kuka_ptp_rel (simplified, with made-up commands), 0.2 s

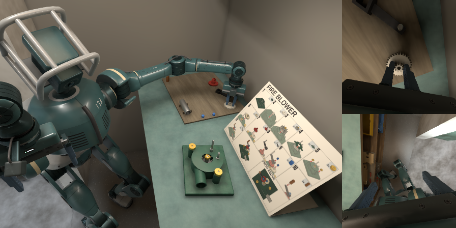R joints 151 52 -100 110 -39 112 -94, 277 -221 303, -1 0 -100, -35 -94 0, 110. L joints 100 69 -99 50 93 -92 -96, 458 625 31, 0 -1 -100, 98 22 0, 22. Torso joints 251. Base. Camera 670 -288 733, -41 62 -67, 83 55 1

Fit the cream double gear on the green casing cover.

L: GRIP(0.0)
